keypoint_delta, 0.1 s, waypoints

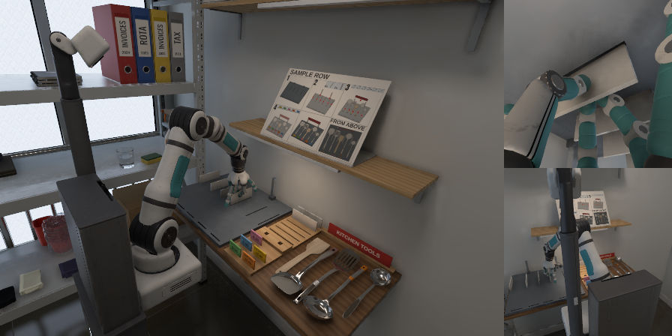R -27 698 1229, 3 98 18, -66 -11 74, 2, tips 0 -9 146, 100 -32 140, 6 7 146, -6 7 146, -89 -29 145. Base. Camera 748, 2 41 91, 100 -6 0

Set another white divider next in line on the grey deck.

R501509500496500504502501497t500515491i500500500m493492494r509490492l500500500 B500500499
